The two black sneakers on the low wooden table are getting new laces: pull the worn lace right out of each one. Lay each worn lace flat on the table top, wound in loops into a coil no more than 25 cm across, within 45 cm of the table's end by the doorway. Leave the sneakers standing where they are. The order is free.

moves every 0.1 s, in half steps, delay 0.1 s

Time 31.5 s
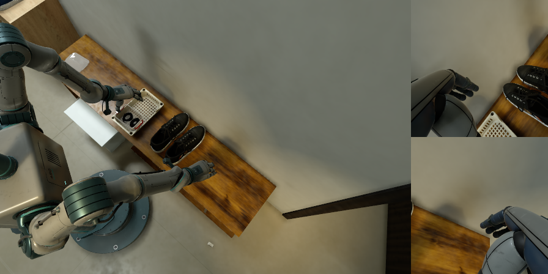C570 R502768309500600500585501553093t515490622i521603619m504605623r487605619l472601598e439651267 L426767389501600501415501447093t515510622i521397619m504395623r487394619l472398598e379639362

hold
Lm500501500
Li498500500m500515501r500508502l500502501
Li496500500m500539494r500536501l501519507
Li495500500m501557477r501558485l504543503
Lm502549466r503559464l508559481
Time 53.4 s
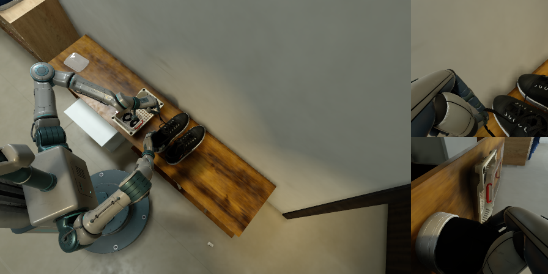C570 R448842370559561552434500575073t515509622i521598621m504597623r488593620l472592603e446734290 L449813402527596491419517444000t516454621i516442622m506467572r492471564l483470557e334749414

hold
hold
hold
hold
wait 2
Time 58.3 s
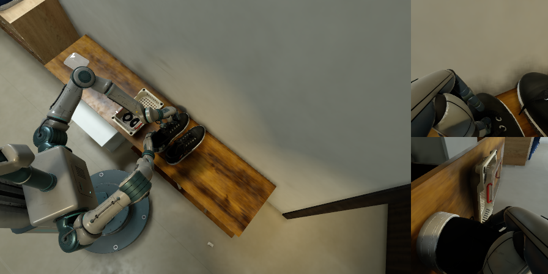C570 R448843370559561552434500575072t514511622i521598621m503598623r488593620l472592603e446734290 L474842403534593486439510421000t516465622i516437622m506464586r491469578l482468570e376748411

hold
Lt499504501
hold
Lt499498501i501505499
Lt500497500
Lt499496500
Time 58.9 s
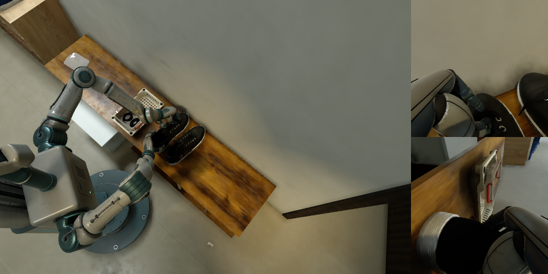C570 R448843370559561552434500575072t514511622i521598621m503598623r488593620l472592603e446734290 L474842403534593486439510421000t516465622i516438622m506464586r491469578l482468570e376748411

Lt499496500
hold
Lt499497500
Lt499496500i499496501
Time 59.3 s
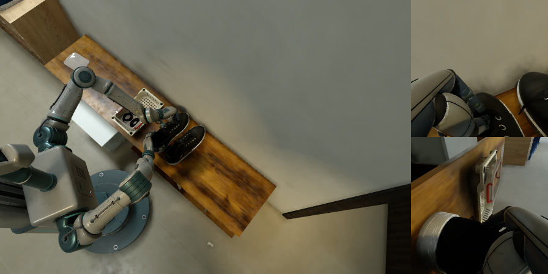C570 R448843370559561552434500575072t514511622i521598621m503598623r488593620l472592603e446734290 L474843403534593486439510421000t516460622i517442621m506464587r491469578l482468570e376749411

hold
Lt499495500
Lt499495499
Lt499494499
Lt499494499
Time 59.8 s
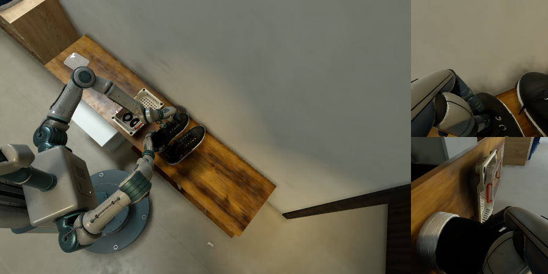C570 R448843370559561552434500575072t514511622i521598621m503598623r488593620l472592603e446734290 L474843403534593486439510421000t516458623i516438622m506462587r491469578l482468570e376749411

Lt499494499
Lt500494497i501505499r500500499
Lt500488494i502512497m500502496r500501496l501500498
Lt501482491i503517495l502501496
Lt501482491i502514495m500502496r500501496
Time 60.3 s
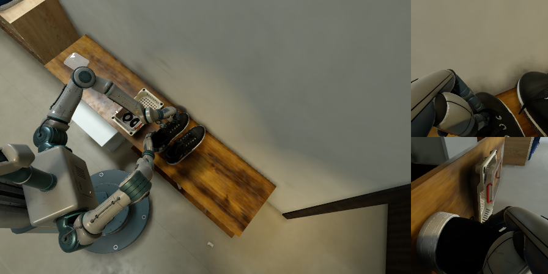C570 R448843370559561552434500575072t514511622i521598621m503598623r488593620l472592603e446734290 L474843403534593486439510421000t517456622i517443621m506462587r491469578l482468569e376749411

Li502514495m500502496r500501496l502501496
Lr500501496l501501496
Lm501502496r500501496l501501496
Lt501483492m501502496r500501496l501500496
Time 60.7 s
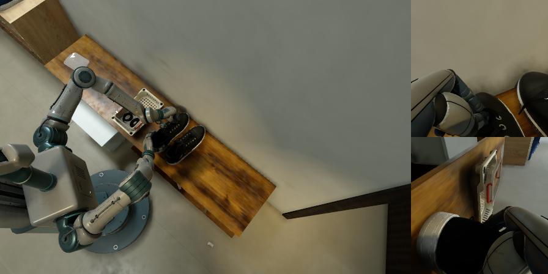C570 R448843370559561552434500575072t514511622i521598621m503598623r488593620l472592603e446734290 L474843403534593486439510421000t517455621i517444621m506463584r492470572l483470563e376749411

Lr500501496
Lt501482492m500502496r500501496l500500498
Lr500501496l500500498
Lt500485493i502511496m500502496r500500496
Lt499490496i501506498r500500496l500499498
Lt499492497i501505499m501502496l500499499
Lr500499498l501500501
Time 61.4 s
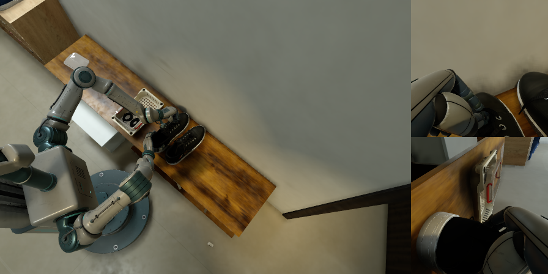C570 R448843370559561552434500575072t514511622i521598621m503598623r488593620l472592603e446734290 L474843403534593486439510421000t517454622i517444621m506463583r492472566l483469557e376749411

Lr500499498
Lt500490496i501506498m500501496
hold
hold
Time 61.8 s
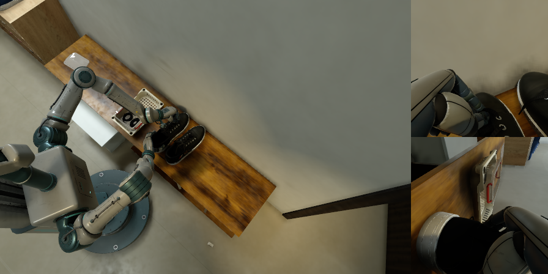C570 R448843370559561552434500575072t514511622i521598621m503598623r488593620l472592603e446734290 L474843403534593486439510421000t517455622i517443621m506463582r492471565l483469557e376749411

Lm501501496
Lt499491497
L498496500m500501496
L498488500
L500478500i501507498
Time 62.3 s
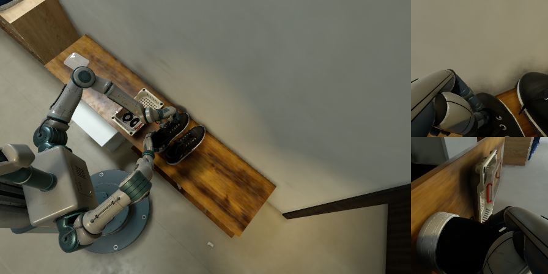C570 R448843370559561552434500575072t514511622i521598621m503598623r488593620l472592603e446734290 L473842403534593486439510421000t517454622i517443621m506463580r492471565l483469557e376748411

L500472500i501508498m501501496
L500468500t500490496
L500470502
L500476500t500489495i501509497l500499500
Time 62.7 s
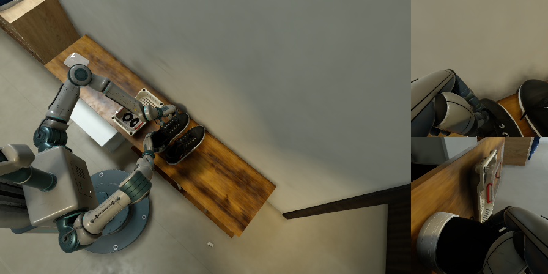C570 R448843370559561552434500575072t514511622i521598621m503598623r488593620l472592603e446734290 L473836403534593486439510421000t516454622i517443621m506463578r492471565l483469557e374745411

L500484500t500488495
Lt500487494i502510497
L502496502t500486493i502512496l501500501
Lt501484492i503514495
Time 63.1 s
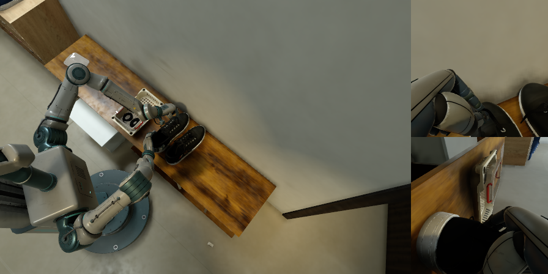C570 R448843370559561552434500575072t514511622i521598621m503598623r488593620l472592603e446734290 L473833403534593486439510421000t516454622i517443621m506463578r492471564l483468556e372743411

Lt501482492i503516495
Lt501481491i502516494m500501497
hold
Li502517494e486522509
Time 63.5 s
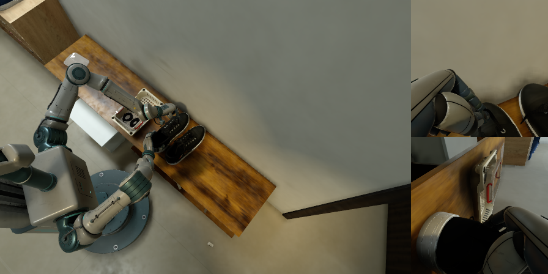C570 R448843370559561552434500575072t514511622i521598621m503598623r488593620l472592603e446734290 L474833403534593486439510421000t516454622i517444621m506463578r492471564l483469556e373743411

Lt502480491e475542516
Le473546514
Lm500502498e474548512
Li499517493e474546510
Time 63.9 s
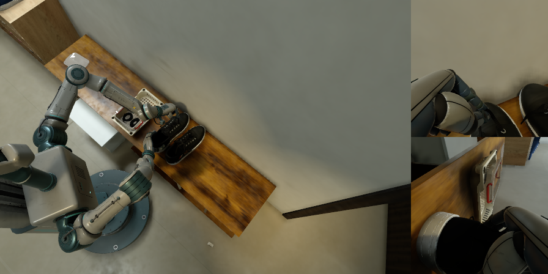C570 R448843370559561552434500575072t514511622i521598621m503598623r488593620l472592603e446734290 L474833403534593486439510421000t517454623i521445621m506463577r492471564l483469556e369750414

Lm500502498e481540506
Re502502498 L500498500m501501497e480542504
Lt500480490m501501497e480542502
Le484540500
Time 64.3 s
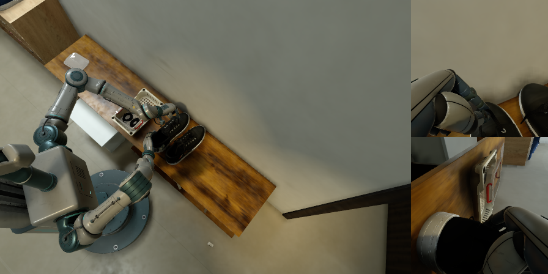C570 R448842370559562552434500575072t514511622i521598621m503598623r488593620l472592603e446734290 L474833403533593486439510421000t518454623i523445621m506464575r492471564l483469556e364760415

Le487536499
Le487538497
Le487538497
L500496502e487532497
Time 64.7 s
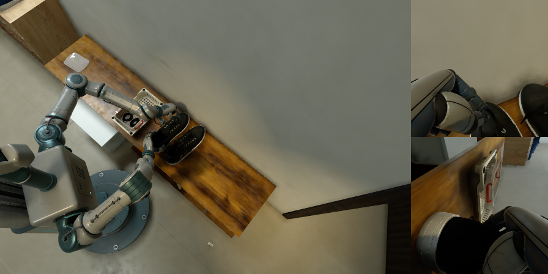C570 R448843370559561552434500575071t514511622i521598621m503598623r488593620l472592603e446734290 L474833403533593485439510421000t518454623i523445621m507464575r492471564l483469556e361768415

L500484500503500497500e489518498
L498470500505500495500e490502500
L497448497510500490500
L497430497513500487500
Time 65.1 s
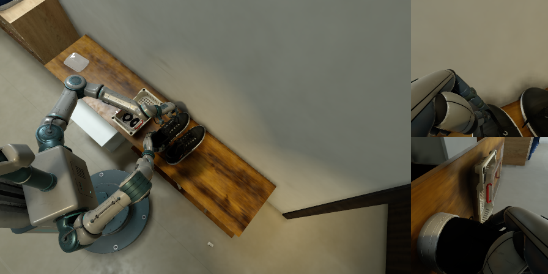C570 R447842370559561552434500575072t514511622i520598621m503598623r488593620l472592603e446734290 L473830403535593487439512422000t518454623i523445621m507464575r492471564l483469556e358773415

L499414494515502484500
L497410497515502484500m500501497
L497408497517502486500
L497410497517502486500
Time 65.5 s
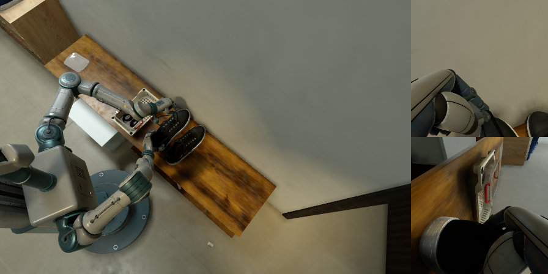C570 R447842370559561553434499575072t512512622i520598620m502599623r487593620l472592603e446734289 L473813402545589497441527424000t518454623i523445621m506464575r492471564l483469556e354768416

Rt507530494i501484503m502485500 L497410495517502484500m501501498
L497410495517502484500
L497410497517500486500m500501498e490490502
Rt505530493i500480503m502487500 L495410497515500486500e494494499
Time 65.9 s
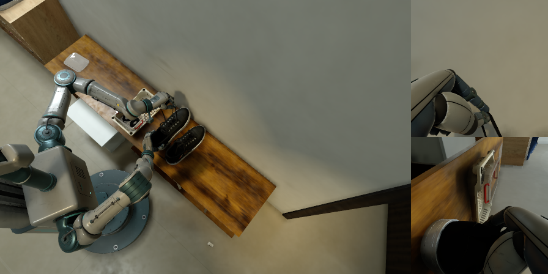C570 R447841370559561553434499575072t511512622i520599621m502599622r487593620l472592603e446734289 L472792401556582509444545431000t516455623i523447621m507465574r492471564l483469556e352764416

L495410497515502484500e494488499
Rr502495500 L497412497517502484500m501501498
L497410497517502484500
Rm501486501r503496500 L497410497517502486500
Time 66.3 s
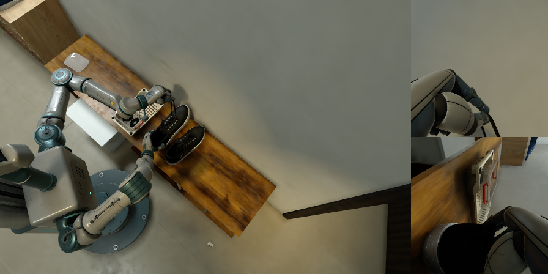C570 R447841370559560554434498575072t509512622i521598621m503600622r485592619l472592603e446734289 L472773401565574518450560438000t515456623i522448620m506465574r492471564l483469556e350762417

Rr503500500 L495412497517502486500
L497416497517502486500
L498414498517502484500
L497414497515502484500
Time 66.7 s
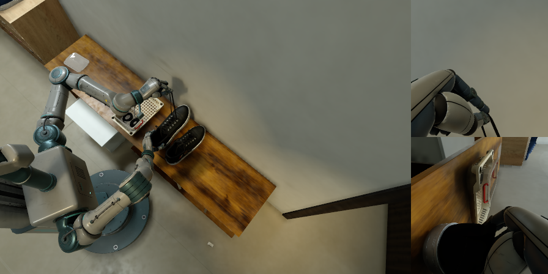C570 R447841370559560553434498575072t509512621i521598621m503600622r485592619l472593603e446734289 L471753400573563527456573447000t515456623i522448620m506465574r492471564l483469556e349759417

L497412497515500484500
L497414497517500484500e508490500
L498416498517502486500e508496500
L498414498517502486500e510494500
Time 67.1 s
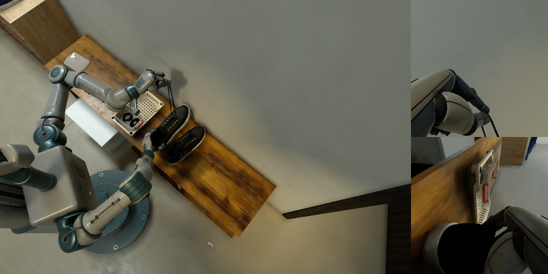C570 R447841370559560554434498575072t509512621i521598621m503600622r485593619l472593603e446734289 L471736400579552532464582456000t515456623i522448620m506465574r492471564l483469556e351756417

L497414497517502484500e508488500
L497414497517502484500
L498414498517502484500
L498418498515502486500
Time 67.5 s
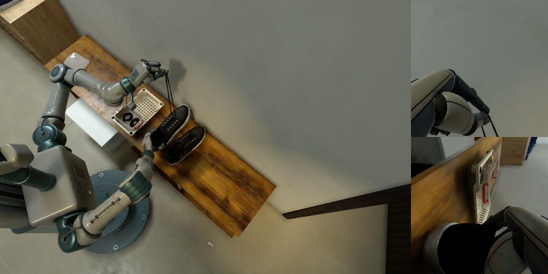C570 R447841370559560553434498575072t509512621i521598621m503600622r485593619l472593603e447734289 L470714399585536538474592469000t515456623i522448620m506465574r492471564l483469556e353754417

L500418498515502486500
L500420500517502486500
L502420500517502484500
L500420500517502484500
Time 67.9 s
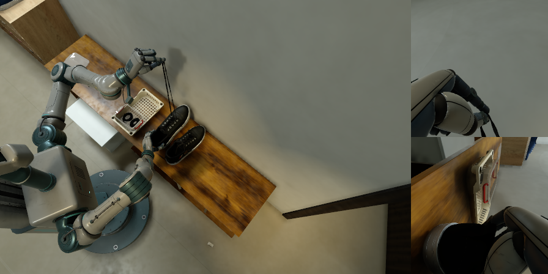C570 R447841370559560553434498575072t509512621i521598621m503600622r485593619l472593603e447734289 L469695398589522540485597481000t515455623i523448620m506465574r492471564l483469556e356750416

L500420500517502484500
L500424500515500486500
L502448502510500490500
L502472502507502494500
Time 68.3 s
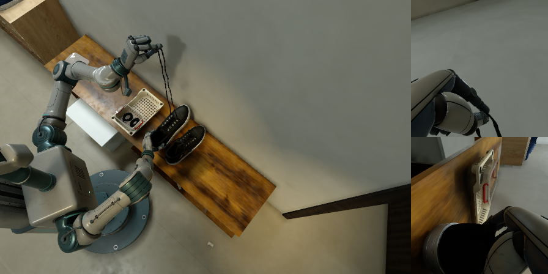C570 R447841370559560553434498575072t509512621i521598621m503600622r485593619l472593603e447734289 L468677398591507541495600493000t515455623i523448620m506465573r492471564l483469556e360746415

L503484503505500497500
L503484503503500497500
L504486501503502497500e510502498
L508480480507504496500e540524495
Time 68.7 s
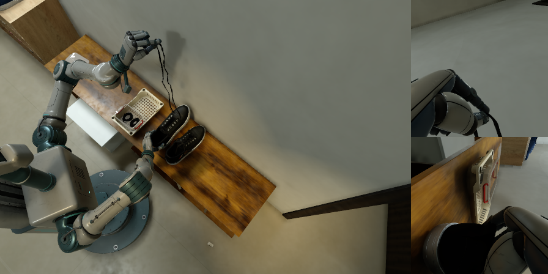C570 R447841370559560553434498575072t509512621i521598621m503600622r485593619l472593603e447734289 L468672397591503541498600497000t515455623i523448620m506465573r492471564l483469556e361744415

L508476473507504496500e581562488
Re499504504 L503484505502500498500e596590478
L497488533499496496500t503479490e563566480
L496482526501498496500e524518490
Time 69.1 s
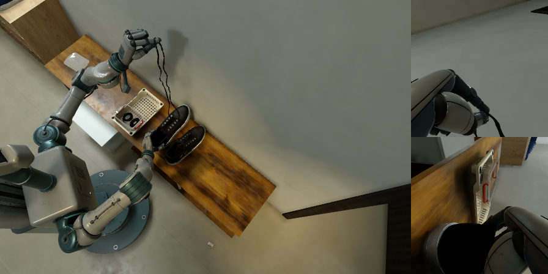C570 R447841370559560553434498575072t509512621i521598621m503600622r485593619l472593603e447734289 L469668396592500540500600500000t514454623i523448620m506465573r492471564l483469556e375756412

L497484507e509498496
L502494502
hold
hold
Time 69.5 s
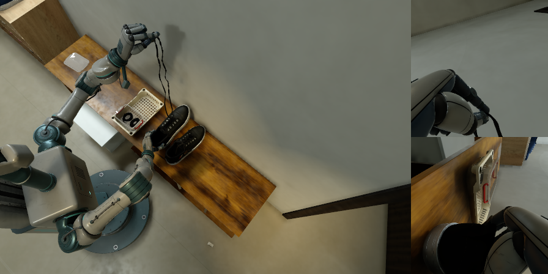C570 R447841370559560553434498575072t509512621i521598621m503600622r485593619l472593603e447734289 L468665397592498540502600501000t514454623i523448620m506465573r492471564l483469556e378758411

hold
hold
hold
hold
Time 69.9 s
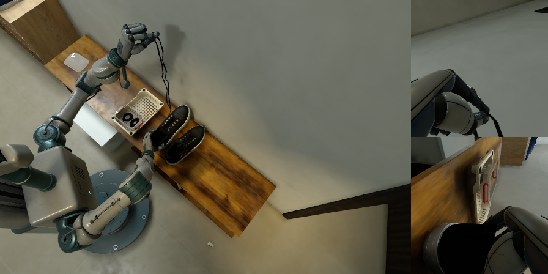C570 R447841370559560553434498575072t509512621i521598621m503600622r485593619l472593603e447734289 L468665397592498540502600501000t514454623i523448620m506465573r492471564l483469556e378758411

hold
hold
hold
hold
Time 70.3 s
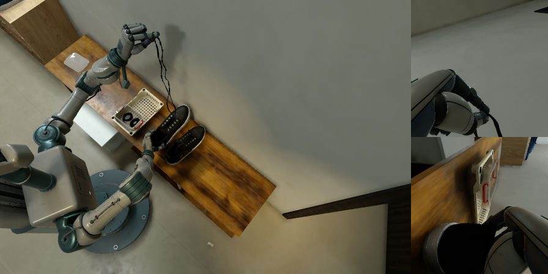C570 R447841370559560553434498575072t509512621i521598621m503600622r485593619l472593603e447734289 L468665397592498540502600501000t514454623i523448620m506465573r492471564l483469556e378758411

hold
hold
hold
hold
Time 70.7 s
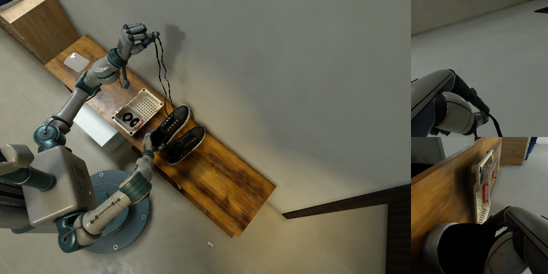C570 R447841370559560553434498575072t509512621i521598621m503600622r485593619l472593603e447734289 L468665397592498540502600501000t514454623i523448620m506465573r492471564l483469556e378758411

hold
hold
hold
hold
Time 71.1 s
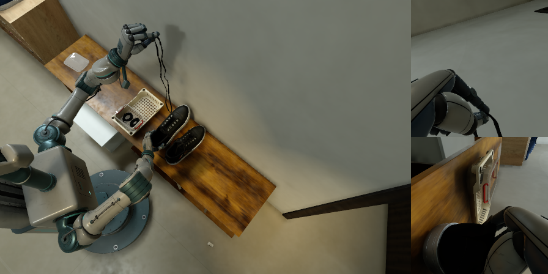C570 R447841370559560553434498575072t509512621i521598621m503600622r485593619l472593603e447734289 L468665397592498540502600501000t514454623i523448620m506465573r492471564l483469556e378758411

hold
hold
hold
hold
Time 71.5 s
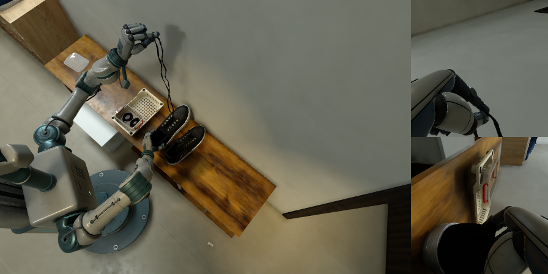C570 R447841370559560553434498575072t509512621i521598621m503600622r485593619l472593603e447734289 L468665397592498540502600501000t514454623i523448620m506465573r492471564l483469556e378758411

hold
hold
hold
hold
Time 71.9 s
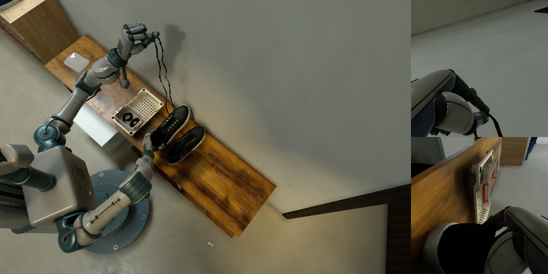C570 R447841370559560553434498575072t509512621i521598621m503600622r485593619l472593603e447734289 L468665397592498540502600501000t514454623i523448620m506465573r492471564l483469556e378758411

hold
hold
hold
hold
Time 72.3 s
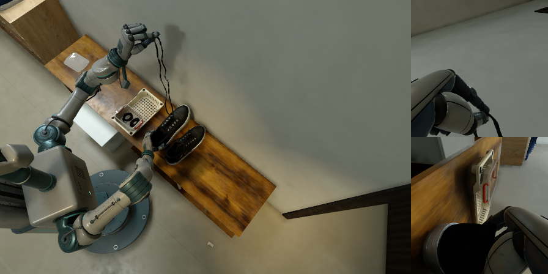C570 R447841370559560553434498575072t509512621i521598621m503600622r485593619l472593603e447734289 L468665397592498540502600501000t514454623i523448620m506465573r492471564l483469556e378758411

hold
hold
hold
hold
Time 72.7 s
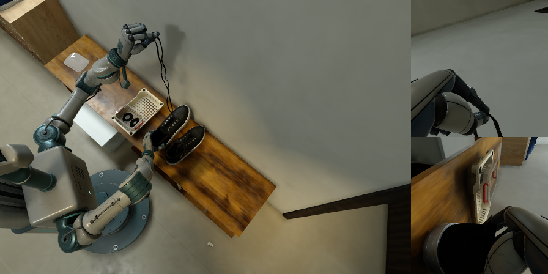C570 R447841370559560553434498575072t509512621i521598621m503600622r485593619l472593603e447734289 L468665397592498540502600501000t514454623i523448620m506465573r492471564l483469556e378758411

hold
hold
hold
hold
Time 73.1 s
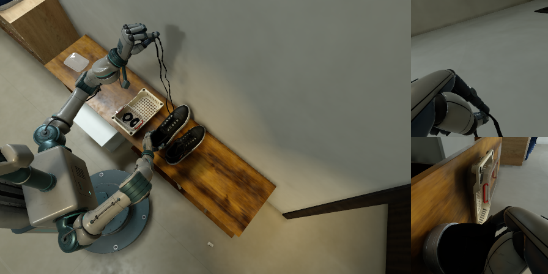C570 R447841370559560553434498575072t509512621i521598621m503600622r485593619l472593603e447734289 L468665397592498540502600501000t514454623i523448620m506465573r492471564l483469556e378758411

hold
hold
hold
hold
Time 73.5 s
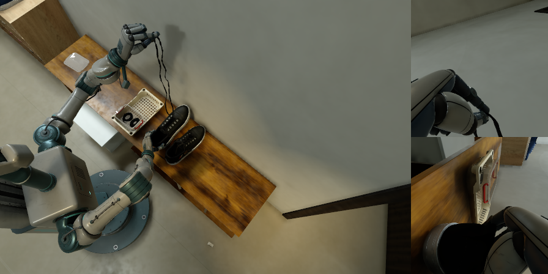C570 R447841370559560553434498575072t509512621i521598621m503600622r485593619l472593603e447734289 L468665397592498540502600501000t514454623i523448620m506465573r492471564l483469556e378758411

hold
hold
hold
hold
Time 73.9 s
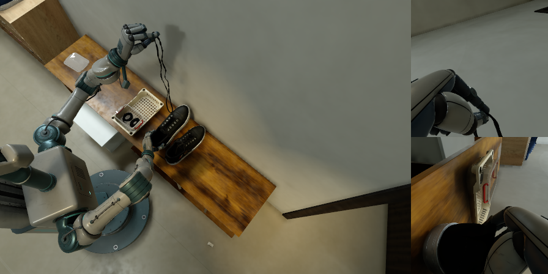C570 R447841370559560553434498575072t509512621i521598621m503600622r485593619l472593603e447734289 L468665397592498540502600501000t514454623i523448620m506465573r492471564l483469556e378758411

hold
hold
hold
hold
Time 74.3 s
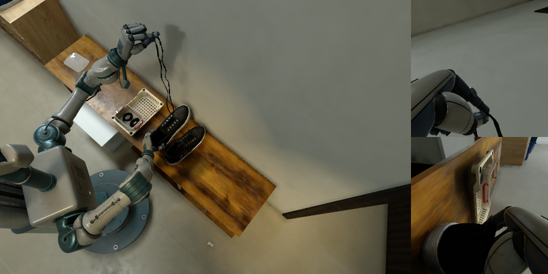C570 R447841370559560553434498575072t509512621i521598621m503600622r485593619l472593603e447734289 L468665397592498540502600501000t514454623i523448620m506465573r492471564l483469556e378758411

hold
hold
hold
hold
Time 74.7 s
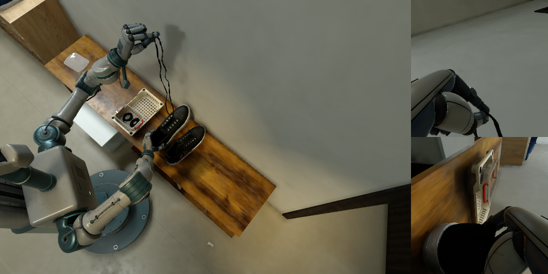C570 R447841370559560553434498575072t509512621i521598621m503600622r485593619l472593603e447734289 L468665397592498540502600501000t514454623i523448620m506465573r492471564l483469556e378758411

hold
hold
hold
hold
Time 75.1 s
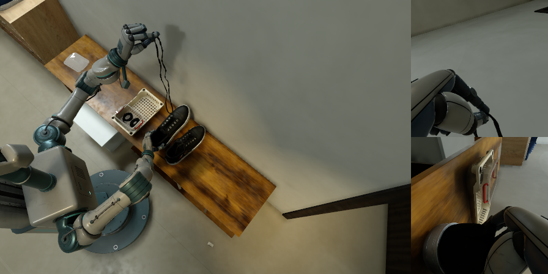C570 R447841370559560553434498575072t509512621i521598621m503600622r485593619l472593603e447734289 L468665397592498540502600501000t514454623i523448620m506465573r492471564l483469556e378758411

hold
hold
hold
hold
